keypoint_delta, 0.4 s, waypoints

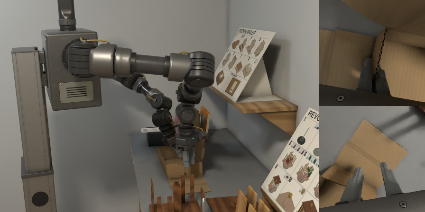R 104 605 1522, 6 100 1, -54 4 -84, 32. L 81 694 1845, 40 92 4, 11 0 -99, 3. Base. Camera 711, -1 23 97, 100 3 0

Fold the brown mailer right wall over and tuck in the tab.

R515511466481502489520499513 L502510502499502495498502504
